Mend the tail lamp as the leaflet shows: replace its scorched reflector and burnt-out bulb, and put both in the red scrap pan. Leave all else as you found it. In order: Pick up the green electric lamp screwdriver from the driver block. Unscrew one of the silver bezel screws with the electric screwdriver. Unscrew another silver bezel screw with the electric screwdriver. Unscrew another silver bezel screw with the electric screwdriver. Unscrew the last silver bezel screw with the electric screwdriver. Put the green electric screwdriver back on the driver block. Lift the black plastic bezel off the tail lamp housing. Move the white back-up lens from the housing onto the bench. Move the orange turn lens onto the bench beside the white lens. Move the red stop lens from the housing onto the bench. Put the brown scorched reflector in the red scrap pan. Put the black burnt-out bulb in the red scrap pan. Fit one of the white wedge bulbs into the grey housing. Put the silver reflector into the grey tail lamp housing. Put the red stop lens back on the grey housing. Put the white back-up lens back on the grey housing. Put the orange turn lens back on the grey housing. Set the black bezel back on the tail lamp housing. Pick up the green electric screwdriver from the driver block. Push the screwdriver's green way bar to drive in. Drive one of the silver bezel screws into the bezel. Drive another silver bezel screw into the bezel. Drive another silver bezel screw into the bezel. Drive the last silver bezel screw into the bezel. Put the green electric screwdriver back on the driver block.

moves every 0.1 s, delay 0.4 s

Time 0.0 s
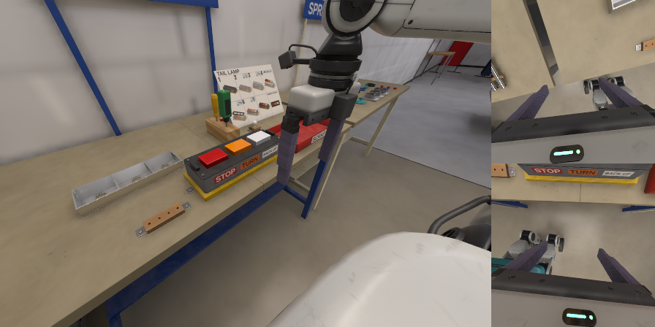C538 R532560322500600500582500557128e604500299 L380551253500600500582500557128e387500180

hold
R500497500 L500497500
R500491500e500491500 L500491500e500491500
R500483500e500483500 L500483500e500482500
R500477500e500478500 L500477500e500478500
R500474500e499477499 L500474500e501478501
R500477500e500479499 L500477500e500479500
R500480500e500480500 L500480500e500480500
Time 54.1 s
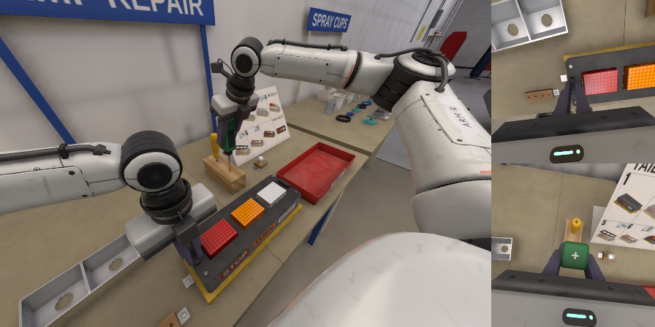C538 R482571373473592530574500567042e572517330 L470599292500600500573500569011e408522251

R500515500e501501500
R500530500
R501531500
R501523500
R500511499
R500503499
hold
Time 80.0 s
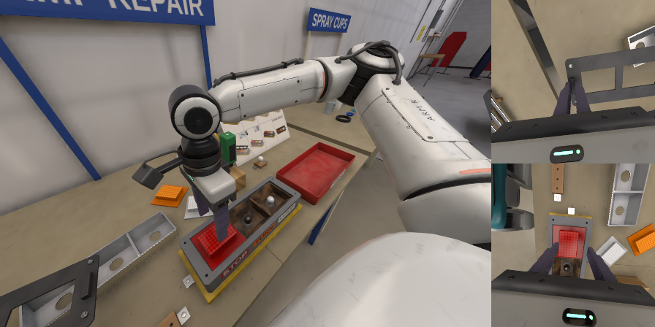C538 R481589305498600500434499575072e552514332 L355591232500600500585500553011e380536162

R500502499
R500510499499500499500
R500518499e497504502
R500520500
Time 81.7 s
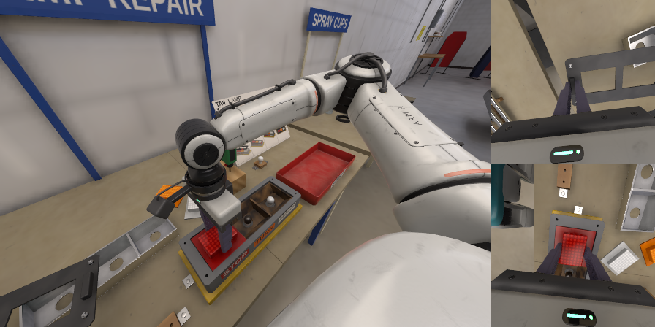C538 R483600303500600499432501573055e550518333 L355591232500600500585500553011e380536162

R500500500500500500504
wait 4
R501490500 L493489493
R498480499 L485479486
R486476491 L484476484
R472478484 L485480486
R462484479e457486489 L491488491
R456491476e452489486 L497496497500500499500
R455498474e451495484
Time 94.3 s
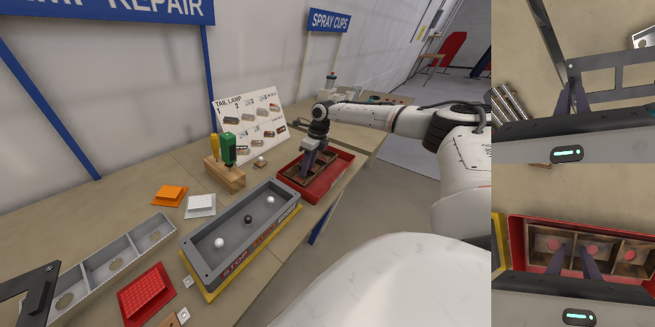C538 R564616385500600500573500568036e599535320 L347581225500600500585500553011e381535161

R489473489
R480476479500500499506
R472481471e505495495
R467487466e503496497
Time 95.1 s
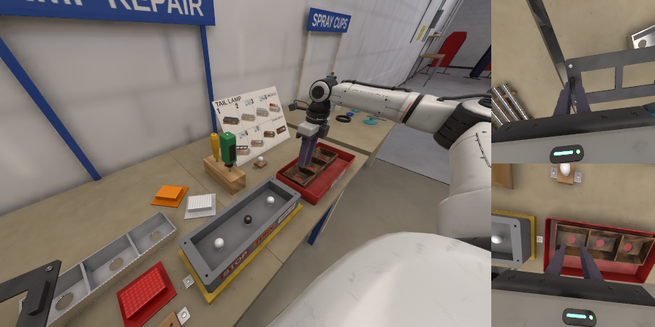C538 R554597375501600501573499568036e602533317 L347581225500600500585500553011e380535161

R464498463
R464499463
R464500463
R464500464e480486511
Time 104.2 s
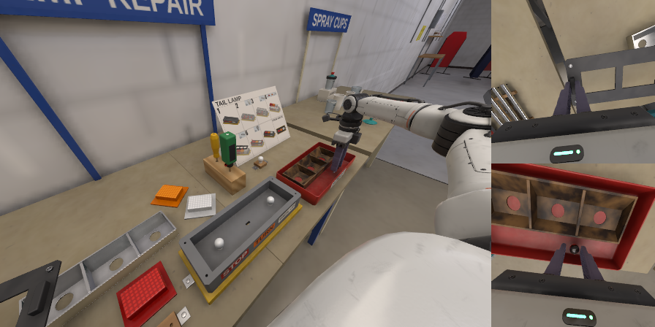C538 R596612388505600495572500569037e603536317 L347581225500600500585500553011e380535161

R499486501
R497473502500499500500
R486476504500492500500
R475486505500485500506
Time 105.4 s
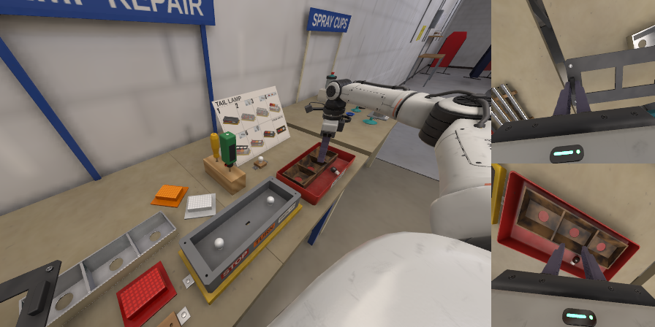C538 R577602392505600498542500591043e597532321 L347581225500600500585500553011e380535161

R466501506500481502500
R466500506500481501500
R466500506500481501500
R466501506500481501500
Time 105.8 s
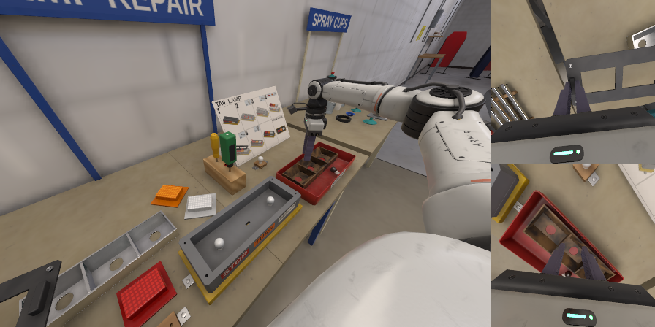C538 R564601394505600499517500598043e590530326 L347581225500600500585500553011e380535161

R466501506500481501500
R465501506500481501500
R465501506500481501500
R466501506500481501500
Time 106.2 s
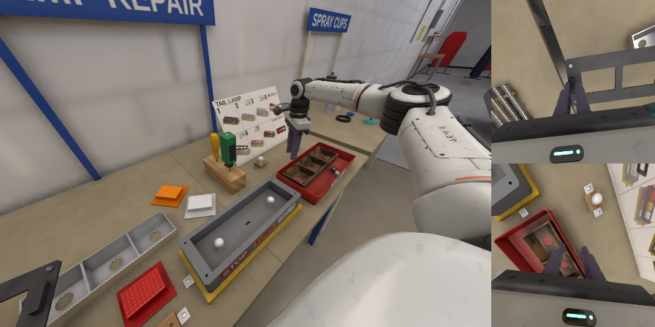C538 R549602397503600500488501599043e581529330 L347581225500600500585500553011e380535161

R467501505500481501500
R468501505500482501500
R473501505500486501500
R480501504500489501500
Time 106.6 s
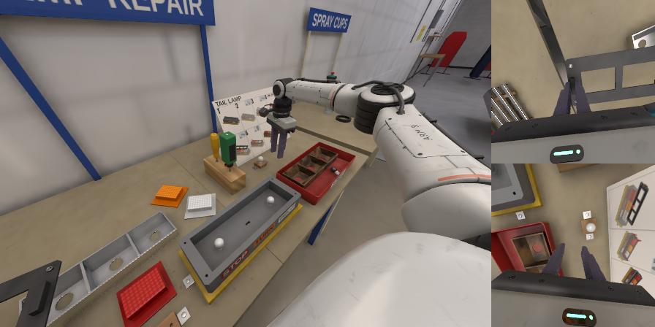C538 R531602400502600500456501590043e569530334 L347581225500600500585500553011e380535161

R490500502e489498500
hold
hold
R500500500500500500500
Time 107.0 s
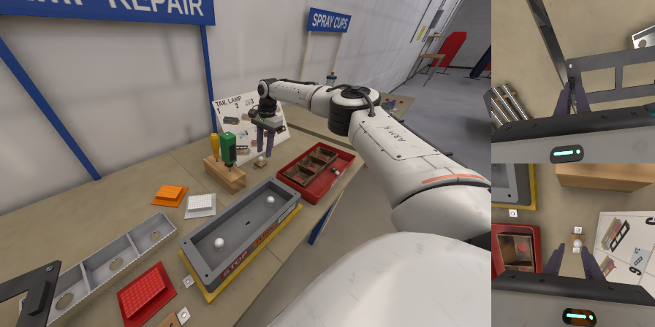C538 R519603402501600499436501576043e556532336 L347581225500600500585500553011e381535161

hold
hold
hold
hold
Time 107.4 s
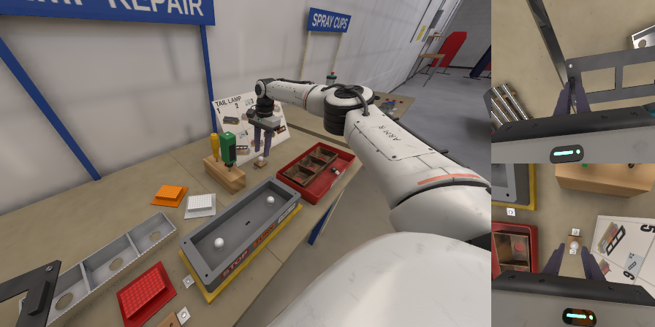C538 R517603402500600500433500574043e553532336 L347581225500600500585500553011e380535161

hold
R499510502500499500500
R499520503501498500500
R499524502
R499520501
R500512500
hold
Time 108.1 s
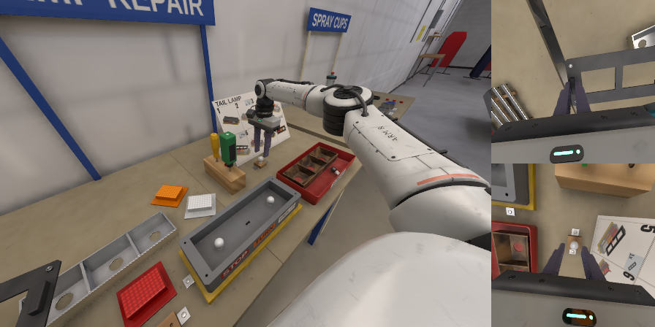C538 R517603402500600500433500574043e552533336 L347581225500600500585500553011e380535161

hold
R500500500500500500472
hold
hold
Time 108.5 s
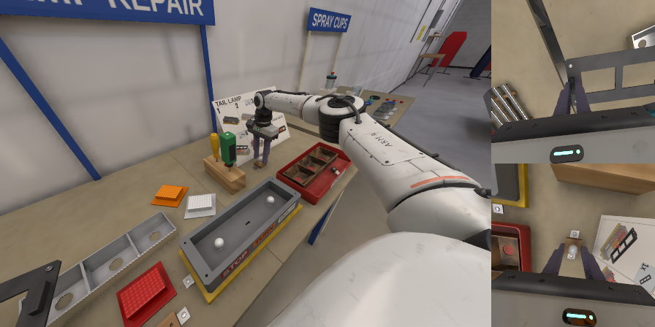C538 R517613403500600500432500573043e551537336 L347581225500600500585500553011e380535161

hold
hold
hold
hold
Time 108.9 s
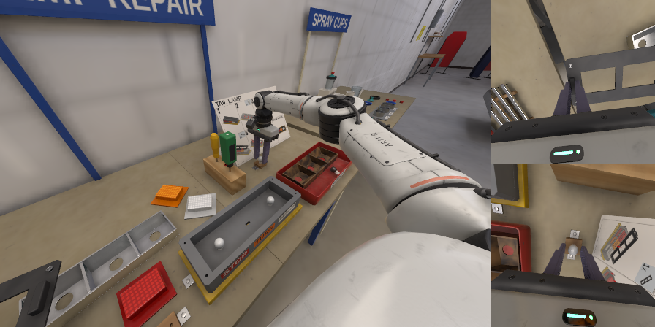C538 R517613403500600500432500573028e551537336 L347581225500600500585500553011e380535161

hold
R500488500
R500476498
R499467490
R497465480e523476496
R494469468e530476494
R492476458e533482492
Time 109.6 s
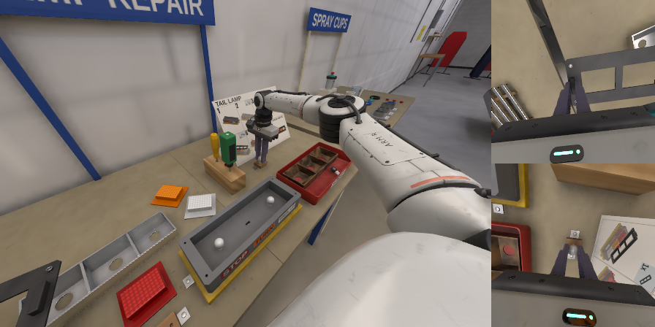C538 R517611403500600500432500573023e552536336 L347581225500600500585500553011e380535161

R491483453e531487491
R491487451498500501500e527490491
R491491449e522492492
R491494449
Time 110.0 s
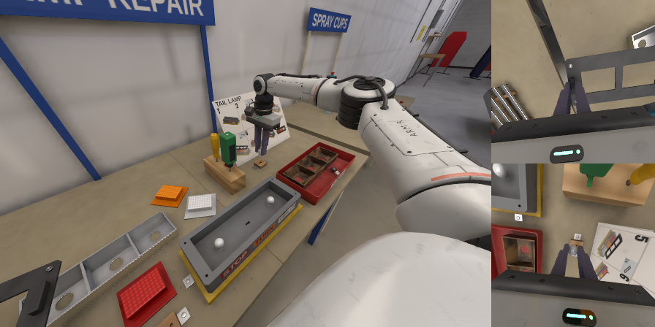C538 R515597394500600501432499573023e561527335 L347581225500600500585500553011e380535161

R490496449
R490497449
R490499449
R490500448
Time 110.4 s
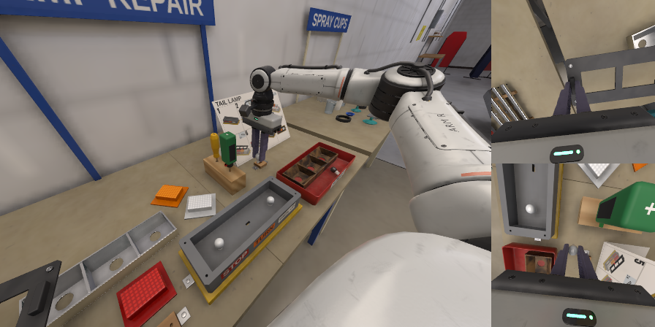C538 R512591376500600501432499573023e574522331 L347581225500600500585500553011e380535161

R490501449e500494498
R490503449e496492499
R490507451
R491510456
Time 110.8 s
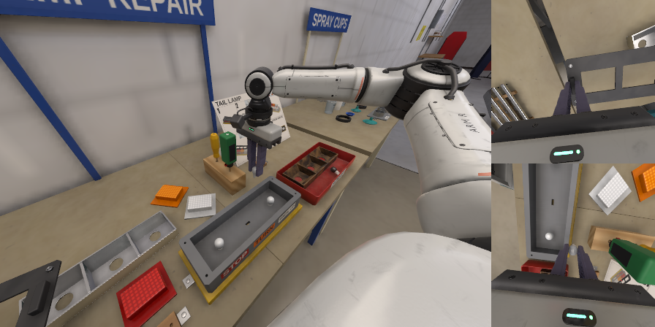C538 R507589351500600501432499573023e579520329 L347581225500600500585500553011e380535161

R494517471
R498524487
R499527496
R500524499
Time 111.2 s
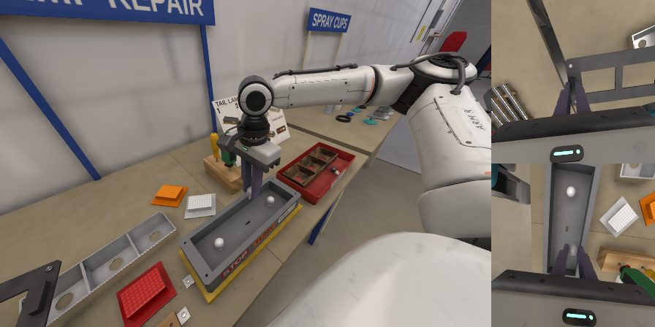C538 R503590332500600501432499573023e578518328 L347581225500600500585500553011e380535161

R500514500e498502501
R500505500
hold
hold
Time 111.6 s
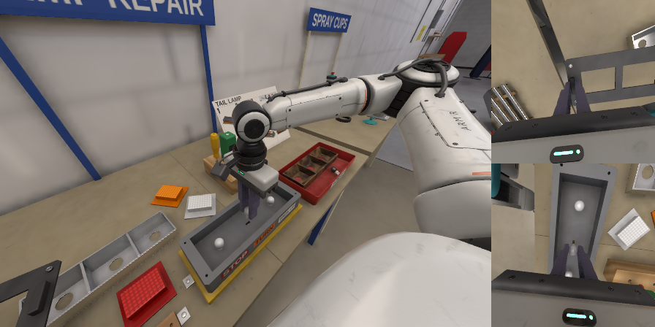C538 R501598321500600500432500573023e575520330 L347581225500600500585500553011e380535161

hold
hold
hold
hold
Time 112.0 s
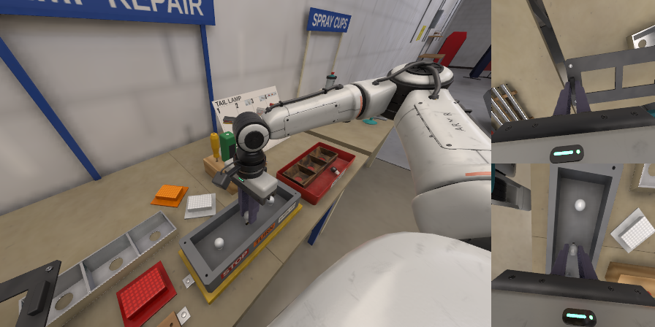C538 R501603321500600500432500573023e575521330 L347581225500600500585500553011e380535161

hold
R500503501500499500500
R500506501500498501500
hold
hold
R500500499
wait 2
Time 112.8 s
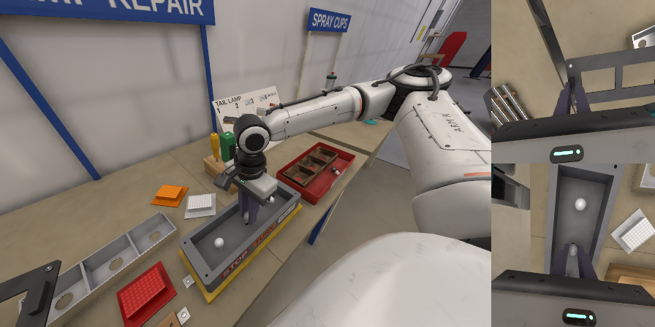C538 R501605321499600500431500572023e575522330 L347581225500600500585500553011e381535161

R500502500
R500503500
R499504500
R499505500
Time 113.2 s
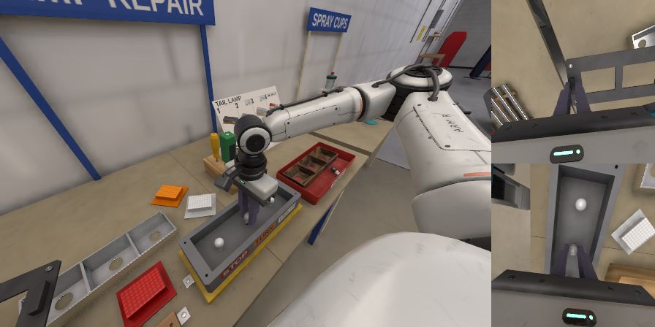C538 R501605321499600500431499572023e575522330 L347581225500600500585500553011e380535161

hold
hold
hold
R501504500
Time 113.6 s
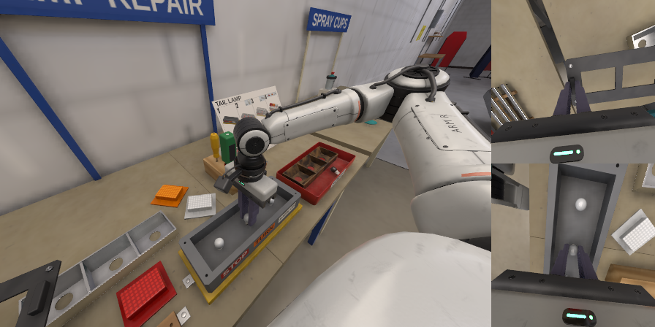C538 R501606321499600500431499572023e575522331 L347581225500600500585500553011e380535161

R500508500
R500510500
R500512500
R501514500
R501516500
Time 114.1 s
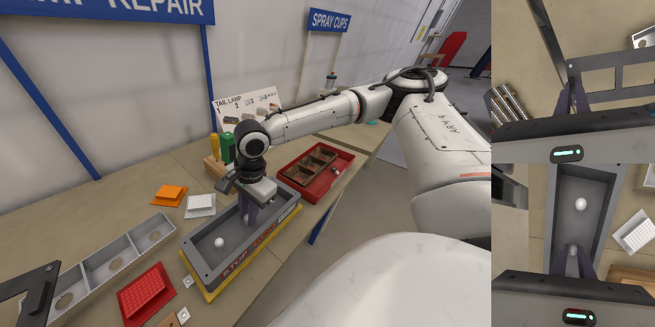C538 R501607321499600500431499572023e574523331 L347581225500600500585500553011e380535161

hold
hold
hold
R501509500
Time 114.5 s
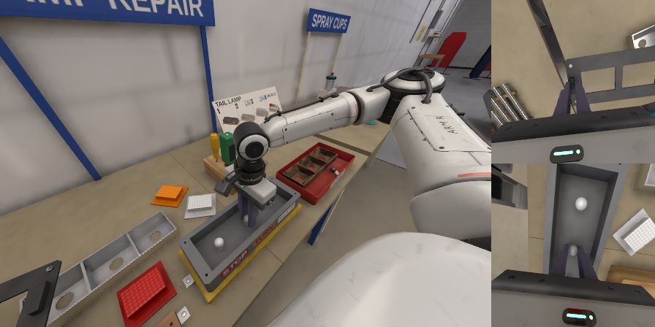C538 R501608322499600500431499572023e574523332 L347581225500600500585500553011e380535162

R501503500
R501500500
R500497500
R500496500
hold
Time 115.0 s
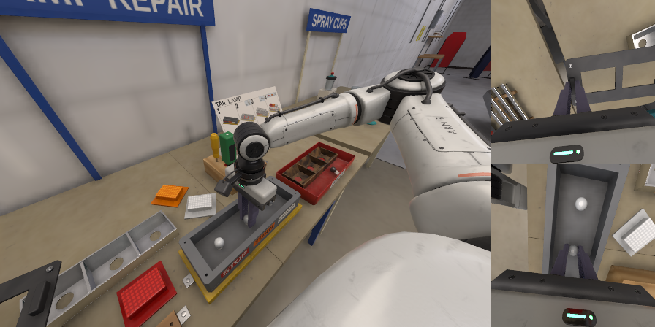C538 R501608321499600500431499572023e574524332 L347581225500600500585500553011e380535162

hold
R500497500
R500498500
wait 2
R501499500500500499519
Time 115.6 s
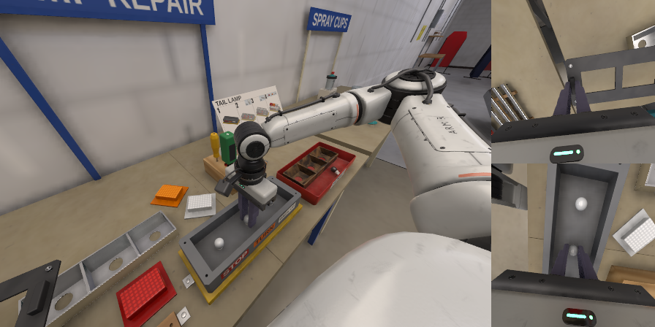C538 R501608321499600500431499572023e575524331 L347581225500600500585500553011e380535161

hold
hold
hold
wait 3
R500492500
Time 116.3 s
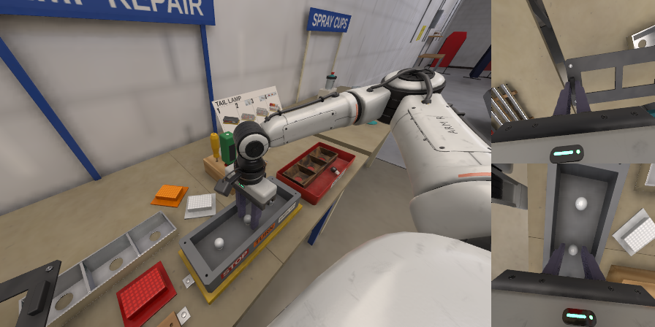C538 R501608321499600500431499572042e574523331 L347581225500600500585500553011e380535161

R500483500
R500478500e504490497
R498477499500501500500e502488497
R489482498500507500500e490489500
R478488496500513500494e478489503
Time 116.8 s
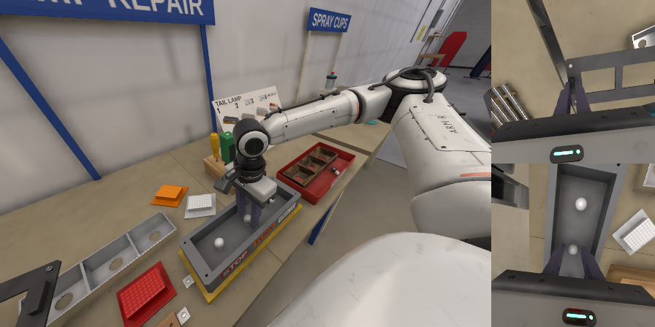C538 R501605321499600500430500572042e574523331 L347581225500600500585500553011e380535161

R470493494500516500500e468488504
R466495493500518500500e463488503
R464497493500519500500e462491502
R464499493499519500500e462493500
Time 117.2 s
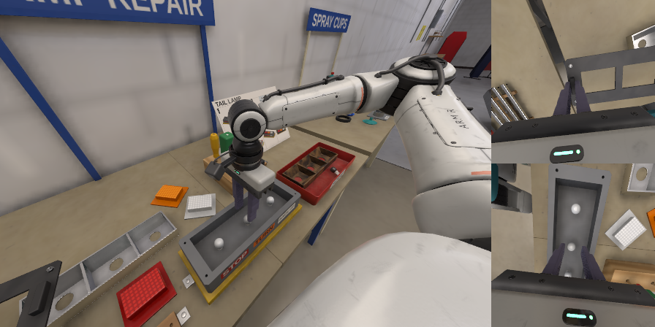C538 R498597320499600500436499577042e573519330 L347581225500600500585500553011e380535161

R464500493500519501500
R465500493500519501500
R465500493500519500500
R464501493500519500500
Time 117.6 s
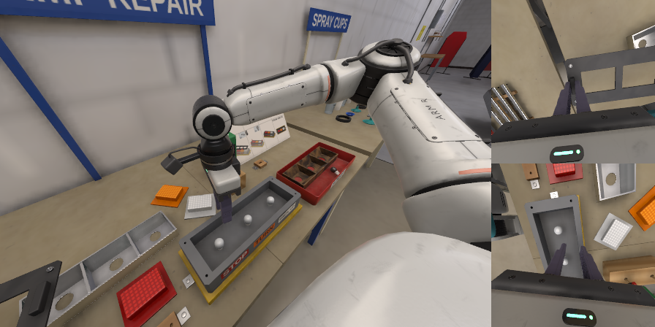C538 R483595318500600500459500591036e558514331 L347581225500600500585500553011e380535161

R464502492500519501500e465497491
R465502493500519501500e467497490
R465502493500519501500e467500489
R465503493500518501500e467503488
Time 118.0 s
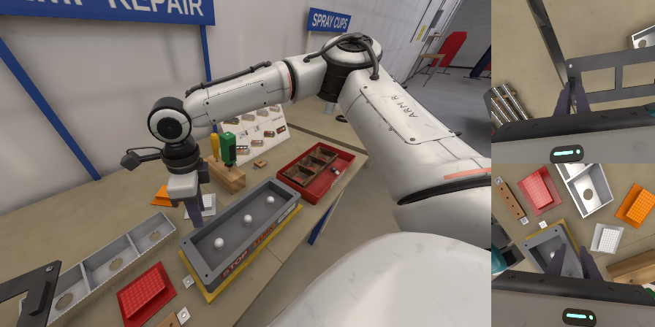C538 R467595314501600500488500599036e541512330 L347581225500600500585500553011e380535161

R465504493500518500500e467505486
R465505493500519500500e467507485
R465506493500519501500e468508484
R465508494500519501500e469509482
